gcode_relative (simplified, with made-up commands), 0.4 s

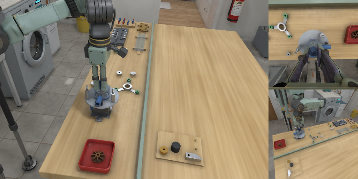R 632 -238 973, 0 -1 -100, -29 -96 1, 22. Camera 617 -852 1413, 17 78 -60, 98 -16 6

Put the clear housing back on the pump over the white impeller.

G91 G1 X-0.7 Y-0.8 Z-12.1 A1.2 B-0.4 C0.0 S0.5
